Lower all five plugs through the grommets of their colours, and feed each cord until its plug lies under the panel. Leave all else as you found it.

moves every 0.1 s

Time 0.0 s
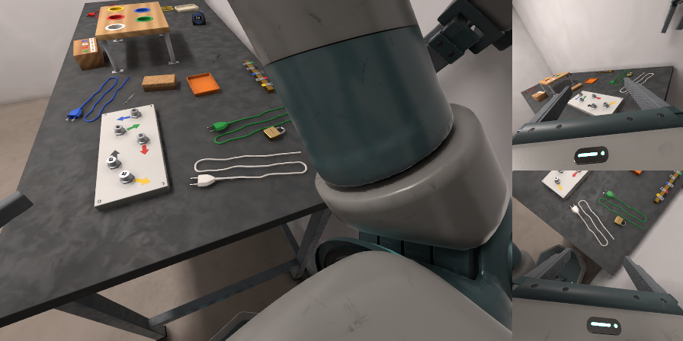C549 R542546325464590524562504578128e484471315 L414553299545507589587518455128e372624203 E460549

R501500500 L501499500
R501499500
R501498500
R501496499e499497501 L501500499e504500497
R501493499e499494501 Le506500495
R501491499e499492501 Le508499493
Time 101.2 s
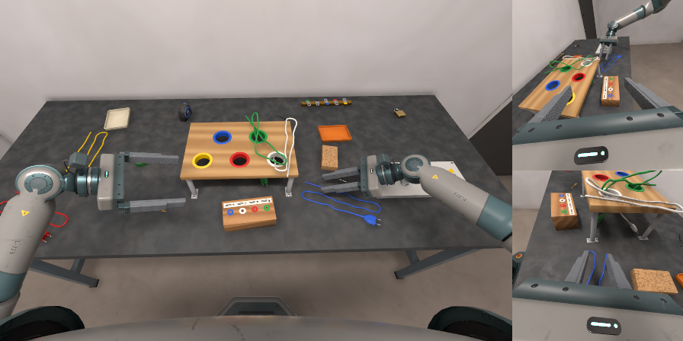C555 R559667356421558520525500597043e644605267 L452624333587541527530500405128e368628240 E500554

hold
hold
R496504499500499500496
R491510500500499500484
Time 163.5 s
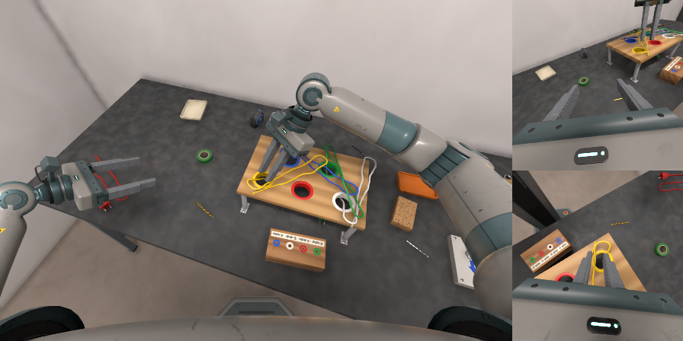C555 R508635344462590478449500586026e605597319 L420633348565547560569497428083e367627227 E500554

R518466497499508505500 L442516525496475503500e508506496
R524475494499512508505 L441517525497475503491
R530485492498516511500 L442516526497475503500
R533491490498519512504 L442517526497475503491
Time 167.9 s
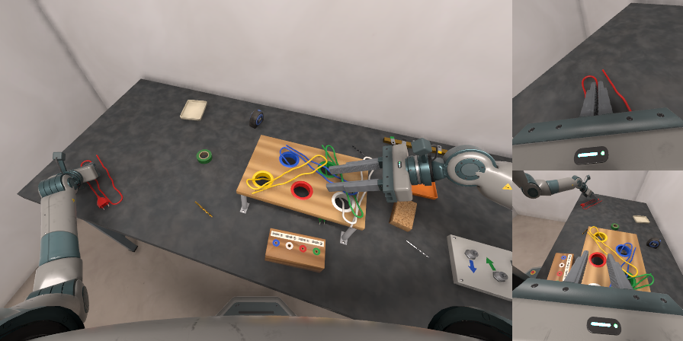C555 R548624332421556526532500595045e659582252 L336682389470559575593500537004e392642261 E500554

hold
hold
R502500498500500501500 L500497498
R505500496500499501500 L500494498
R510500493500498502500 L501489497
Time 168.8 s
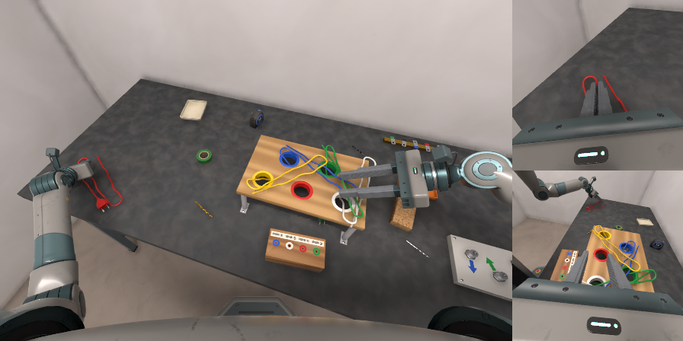C555 R556625327417551521526501597045e662576246 L337674387471559575593500536004e391642259 E500554

R531502482501493506500 L508462487501503500500e493499488
R531501482501493506500 L510457484501504500500e489497484
R531501481501493506500 L513453482500505500500
R530501481501492506500 L515448479500506500500
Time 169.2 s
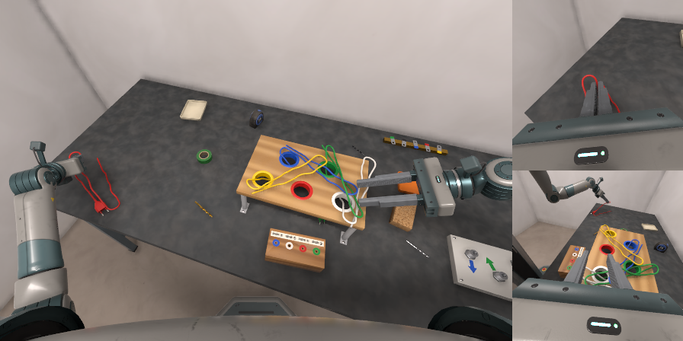C555 R567626321412545515518502598045e664568241 L341659382474559577595500531004e389641254 E500554

R531502481501492506500 L516445477500506500500
R531502481500492506500 L516443475501507500500
R531502481500493506500 L516442475501508500500
R531501481500493506500 L516441476501510500500
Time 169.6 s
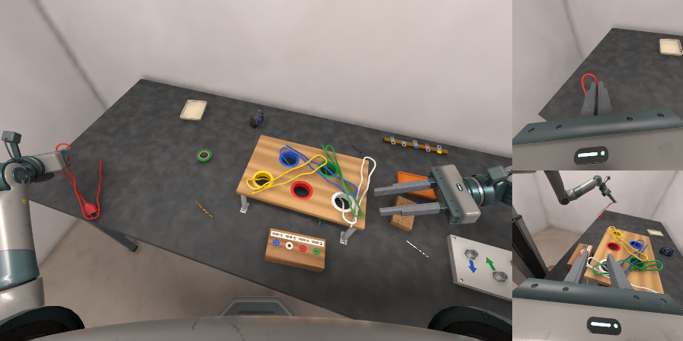C554 R577627315408539507509502600045e665563239 L346641374480558579597500524004e382638247 E500554

R531501480501493506500 L515440478501511500500
R531501481501493506500 L515441480501512499500
R530502480501492506500 L516442483501513499500e469476496
R530502481501492506500 L518444485501514499500e470476499
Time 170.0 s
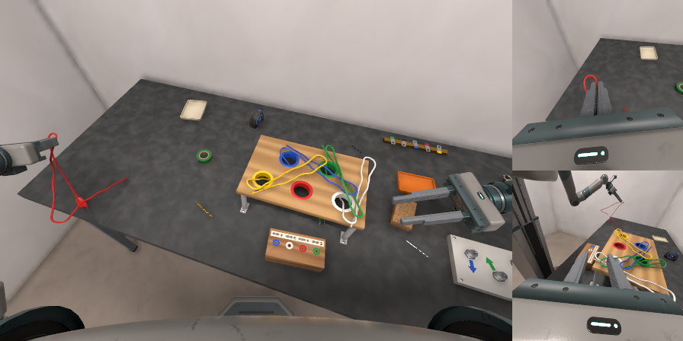C554 R588627309405532500501501600045e666560239 L352621367491557582599500511004e372631243 E500554

R530502480500492506500 L521447487501515500500e472475502
R529504481500494505500 L525450489501517500500e473475504
R526507482500495504500 L529453491501518500500
R521513483500497503500 L535457492501519499500
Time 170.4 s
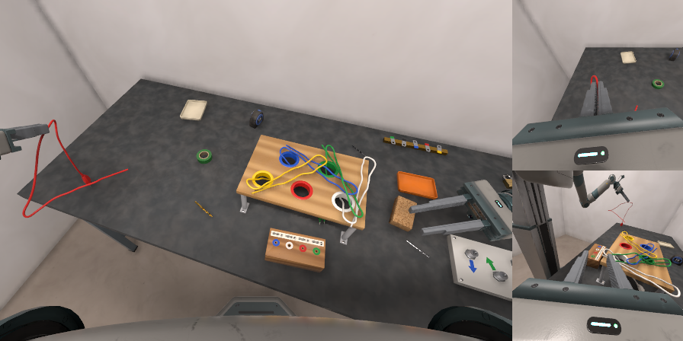C554 R597629304404527494494500600045e665562238 L360605364507556583600500492004e363623244 E500554

R516518485500499502500 L539460493501519499500
R511524487500502501500 L546465493501519499500
R506528489500504499500 L551469493501520499500
R503531490500506498500 L557474492501520499500
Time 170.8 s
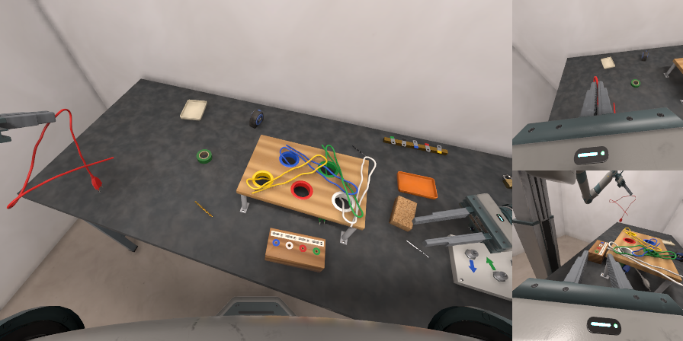C554 R601637299403525496496501600045e665567236 L376593362525555580596500470004e357616248 E500554

R502532491500507498500 L561477491501521499500
R502533491500507498500 L565480490501521499500e496491519
R502534491500507498500 L566481490501521498500e498492522
R502534491500507498500e497513492 L566481490501521498500e499491526
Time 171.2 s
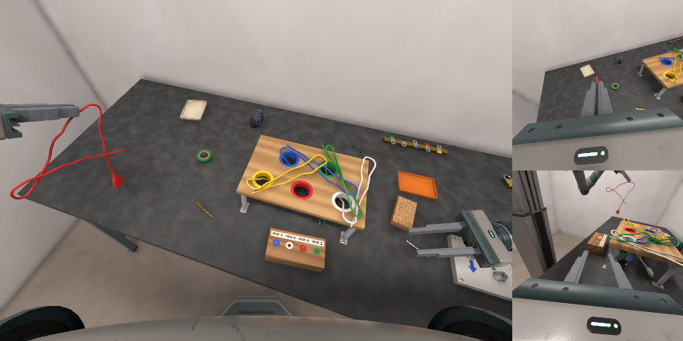C554 R602649297404527504504501600045e664571233 L397587359543554572586499449004e355613253 E500554

R502534491500507497500e497513492 L566480490501521498500e498489528
R501532492500507497500e496514491 L566480490501521499500e499488532
R501531492500507498500e495516490 L566480490501521499500e502488536
R501525492500506498500e496514491 L565480489501521499500e505489540
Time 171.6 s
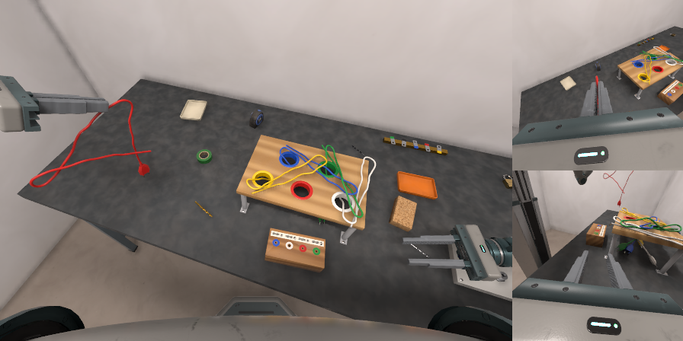C554 R602660294405529512513501599045e662576230 L419580355559553560571499430004e355609263 E500554

R501521494e496512493 L566480489501521498500
R501513496500503498500 L566480490501521498500
R500508498 L566480490501520498500
R500503498 L565480490501520498500
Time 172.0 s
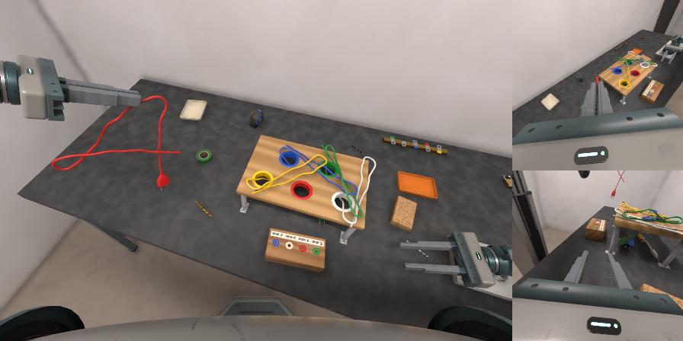C554 R603664293406531515516500599045e661579228 L441574352572552545553499415004e358605278 E500554

L565480490501520498500
L566480490501521499500e535494558
L566481490501521499500e541494559
L566482490501521499500
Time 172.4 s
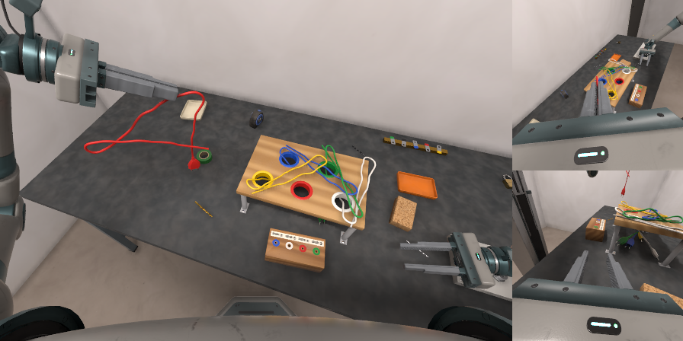C555 R603665293406531515516500599045e661579227 L463568348582551527531499405004e368603297 E500554

L565484489501520499500
L565486489501520499500
L564488489501520499500
L564490489500520499500
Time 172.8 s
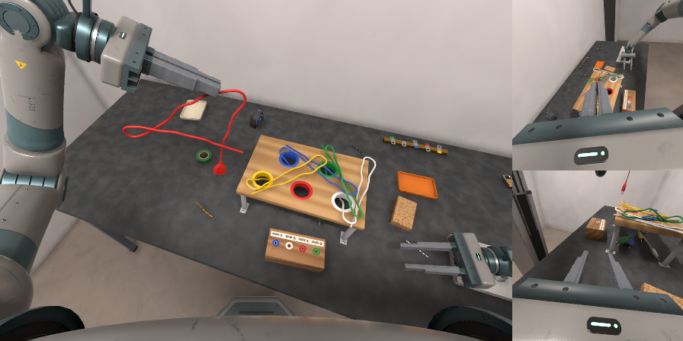C555 R603665293406531515516500599045e661579227 L485564345586551507508500400004e384600313 E500554

L564491489500519499500e559494539
L564494489500518500500
L563497490501517500500
L561501490501516501500
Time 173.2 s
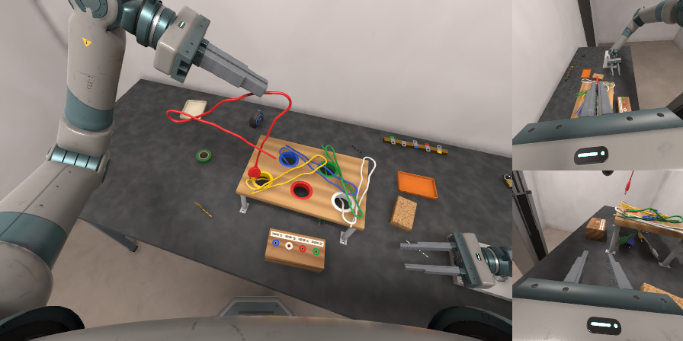C555 R602665293406531515516501599045e661579227 L507562341585551488486500401004e403597325 E500554

L559504490501514501500
L554505491501512501500
L550506491501510502500
L543506492501508502500e542496510
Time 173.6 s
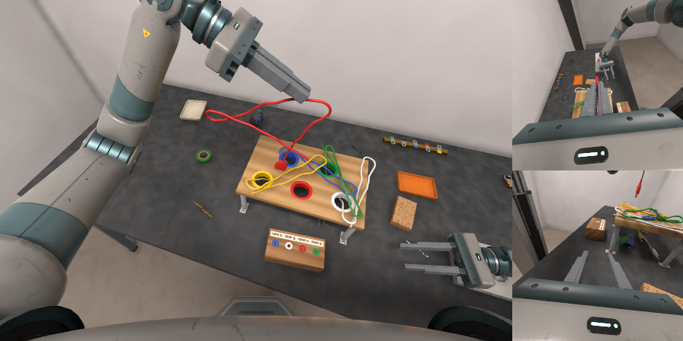C555 R602665293406531515516500599045e661579227 L526564339582553476472500404004e420595332 E500554

L538507493501506502500
L531507495501504502500
L525506496501502502500
L518505497501501502500
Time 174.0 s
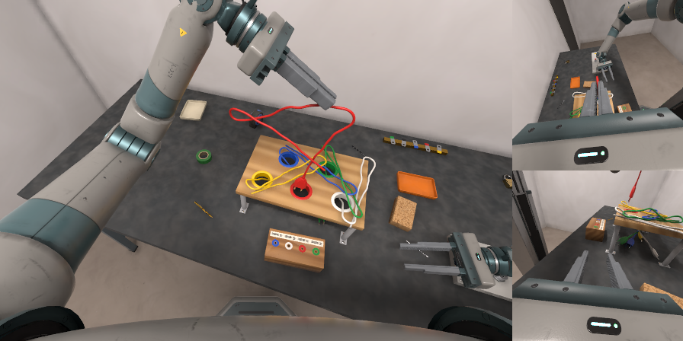C555 R602665293406531515516500599045e661579227 L536567337579555473467500405004e431594334 E500554

L513504496
L508503497
L504502498
hold
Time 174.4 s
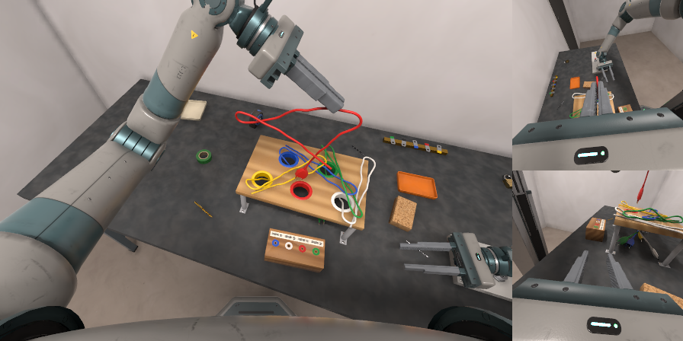C555 R602665293406531515516500599045e661579227 L540568336578556473467500406004e434594334 E500554

hold
hold
hold
hold
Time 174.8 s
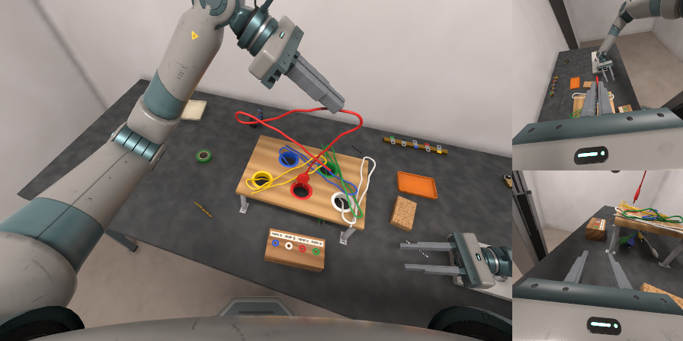C555 R602665293406531515516500599045e661579227 L540568336579556473467500406004e434594334 E500554

hold
L498498498
hold
hold
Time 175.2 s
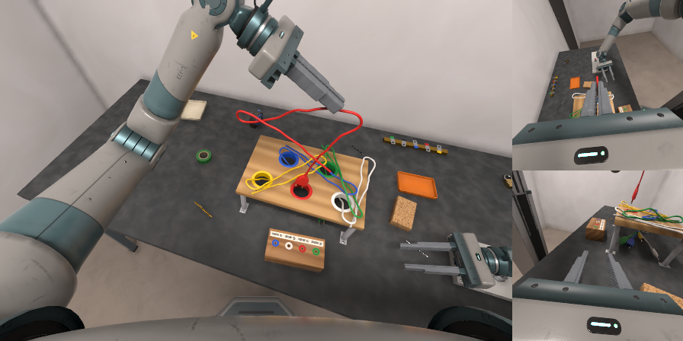C555 R602665293406531515516500599045e661579227 L540568336579556473467500406004e434594334 E500554

hold
hold
hold
hold
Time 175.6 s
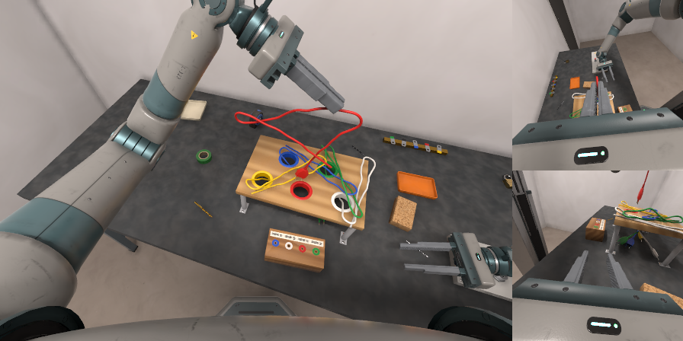C555 R602665293406531515516500599045e661579227 L540568336579556473467500406004e434594334 E500554

hold
hold
hold
hold
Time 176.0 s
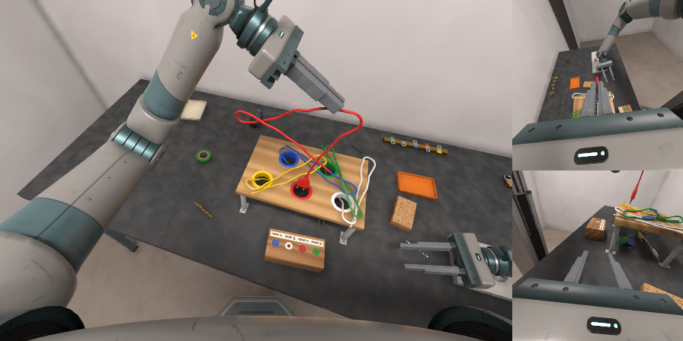C555 R602665293406531515516500599045e661579227 L540568336579556473467500406004e434594334 E500554

hold
hold
hold
hold
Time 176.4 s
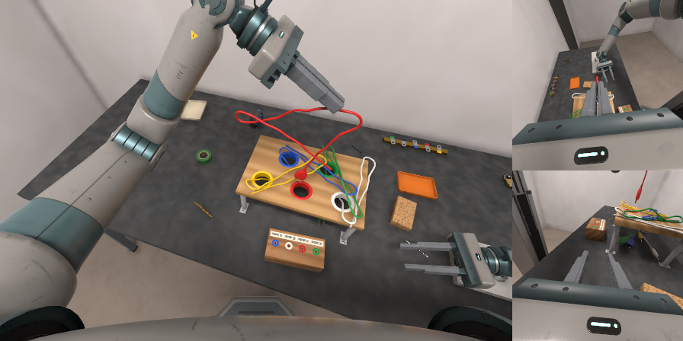C555 R602665293406531515516500599045e661579227 L540568336579556473467500406004e434594334 E500554

hold
hold
hold
hold
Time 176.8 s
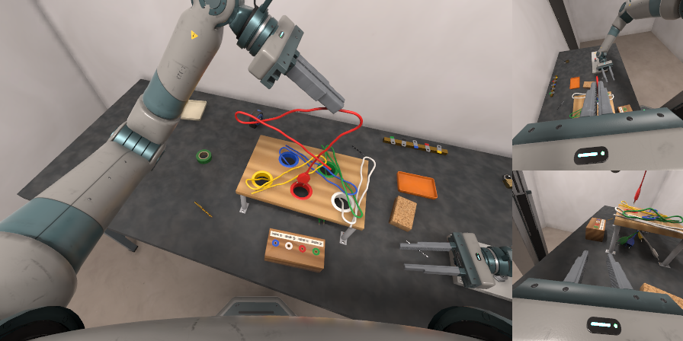C555 R602665293406531515516500599045e661579227 L540568336579556473467500406004e434594334 E500554

hold
hold
hold
hold
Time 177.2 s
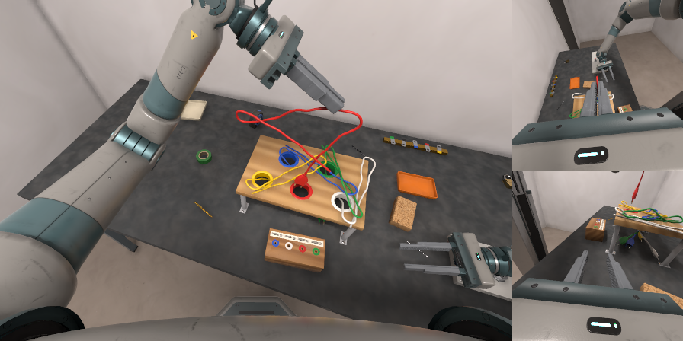C555 R602665293406531515516500599045e661579227 L540568336579556473467500406004e434594334 E500554

hold
hold
hold
hold
